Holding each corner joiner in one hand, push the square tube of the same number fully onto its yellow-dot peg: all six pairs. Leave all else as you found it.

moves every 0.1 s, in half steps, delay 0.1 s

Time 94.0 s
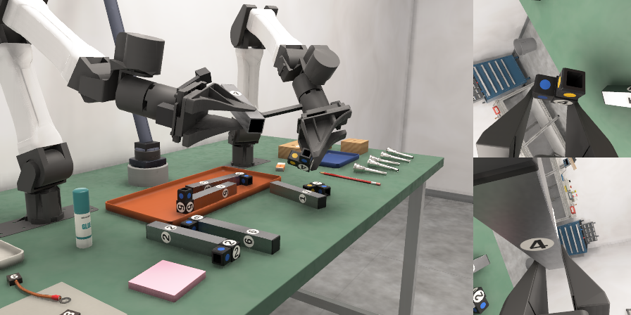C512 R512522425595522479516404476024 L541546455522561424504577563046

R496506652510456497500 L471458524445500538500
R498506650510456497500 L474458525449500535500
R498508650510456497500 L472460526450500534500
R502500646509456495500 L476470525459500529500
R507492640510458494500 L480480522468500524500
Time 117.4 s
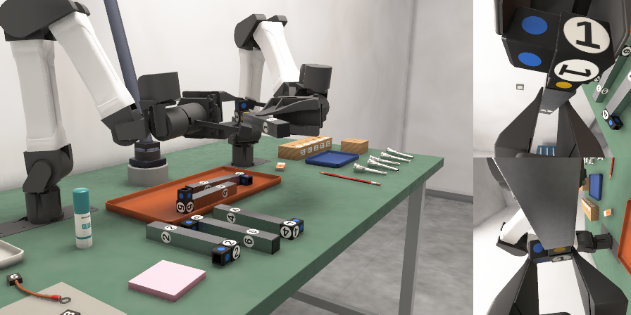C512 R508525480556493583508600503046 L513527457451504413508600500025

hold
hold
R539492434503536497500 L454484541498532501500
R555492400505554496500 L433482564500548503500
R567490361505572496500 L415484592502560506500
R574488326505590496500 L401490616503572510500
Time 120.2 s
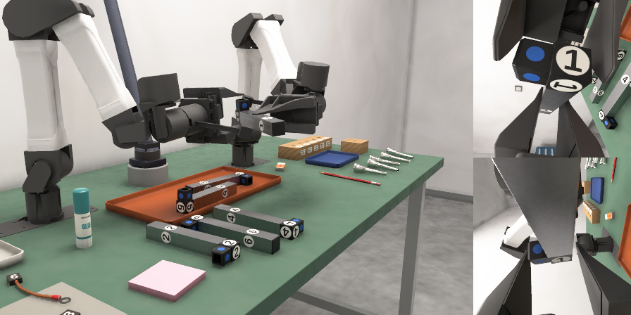C512 R508525480556491582510599504063 L511527460451506413509600501025

R491500495500498500500 L504480502495498494500
R480500488 L513480503495496488500
R470500476503500503500 L519488505499496480500
R465500461505504506500 L531498506501494473500
R476508450511512519500 L540506514505494465500
R495516441520520533512 L542512519506494461500
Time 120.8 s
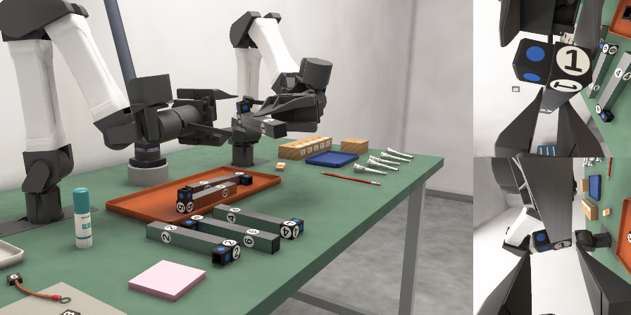C512 R504526475558492581506600506063 L515530461454515412521598506025

R521520438528528547500 L542516525510496455500
R541520434536536556500 L544522528512498451500
R545520432541542559500 L549528534515498449500
R536516428542544556500 L556532539516498445500
R524518428543546555500 L560534544518498441500
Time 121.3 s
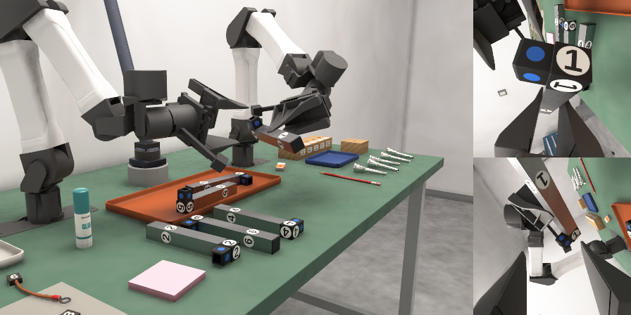C512 R509531462576500565474592530075 L523539468464539415549585518025

R512520430543548555500 L561536542518498438500
R500520432544552552500 L558544545520500436500
R489518434544554549500 L556548545521500435500
R479516434544558547500 L560550544521500435500
R470514436543560545500 L561550542520500436500
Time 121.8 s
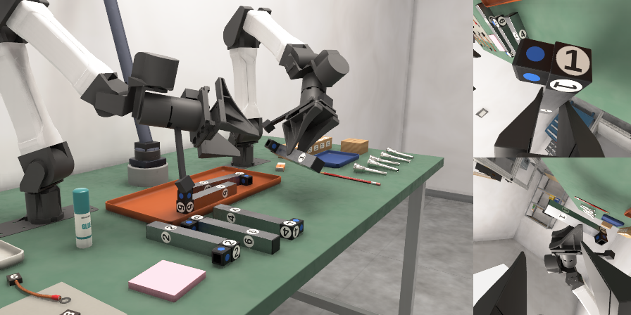C512 R510539445592523533460554574075 L537553480494568427584543532025

R457510439541562544500 L558548538518500441500
R447506443540564542500 L551544533518500446500
R434502446539568538500 L540546524514500460500
R426500449535572536500 L530546511509500474500
R413496452531574531500 L517544499
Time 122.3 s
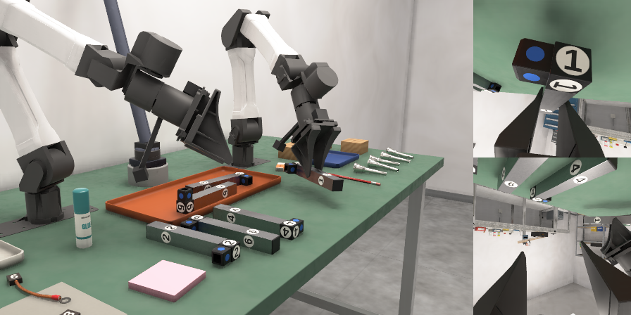C512 R500544434588548502488518598075 L548564488521576439593504537025

R408490455527576529500 L508540491501500494500
R404484460523572525500 L502530493
R411480468517564520500 L501518494
R430482478512548514500
R452484486506532508500 L501504494499500498500
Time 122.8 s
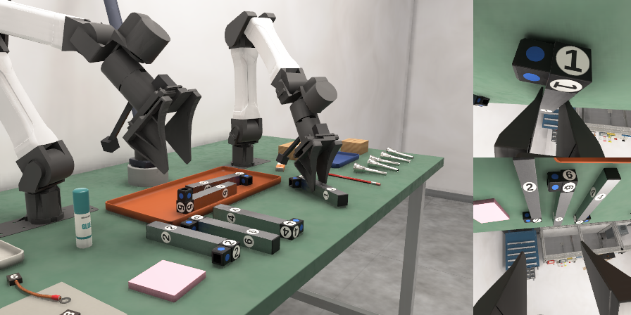C512 R477544424563571469544500590075 L551572488526576440593498538025

R475488492503518503500
hold
hold
R499490496
L500502497499500498515
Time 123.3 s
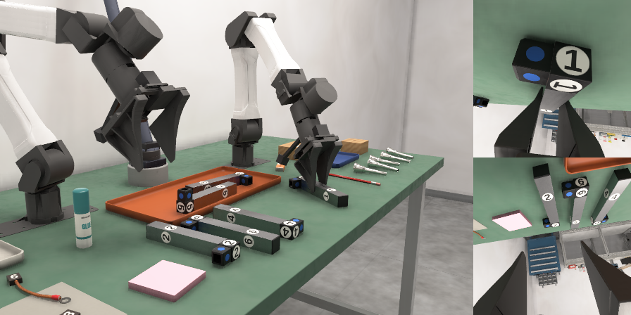C512 R472543423557574464553500585075 L551572488526576440593498538025

R500492497
R502494499499502498500 L500498497
L502486499
L503472500
L503452500
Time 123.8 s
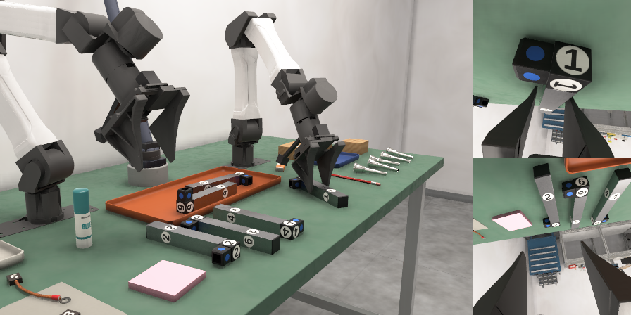C512 R473543424557574464553500585075 L551572489526576441593498538040

L503432500
L498414510495502497500
L494404524
L488408536494502499500
L488418539494502499536
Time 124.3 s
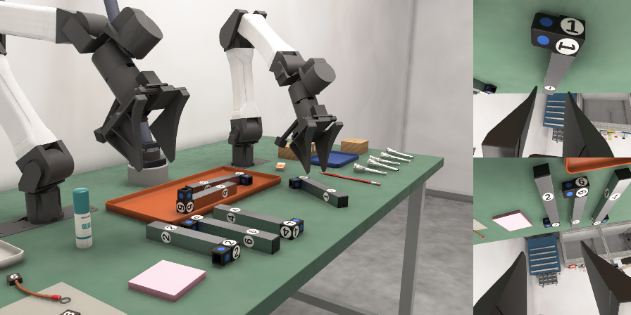C512 R472543423557574464553500585075 L550559492525576441593498538040

L488440533
L494456524
L497472513
hold
hold
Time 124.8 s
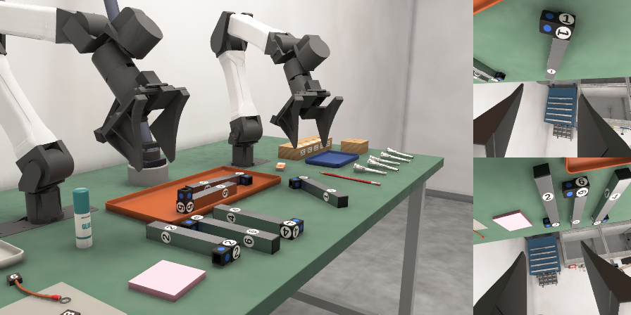C512 R472543423557574464553500585075 L547548499525576440593499537075

hold
hold
hold
hold
hold
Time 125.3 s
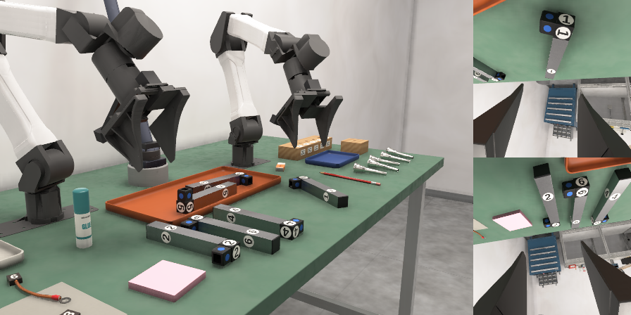C512 R472543423557574464553500585075 L547548499525576440593499537075

hold
hold
hold
hold
hold
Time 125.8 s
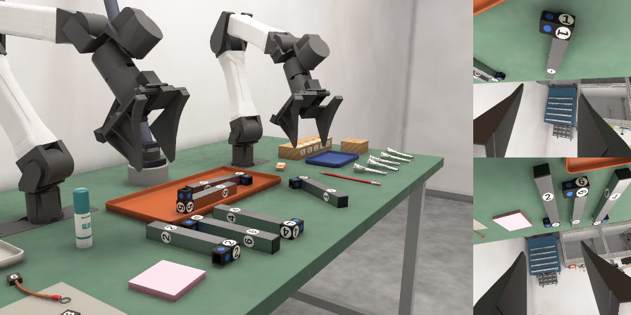C512 R472543423557574464553500585075 L547548499525576440593499537075

done
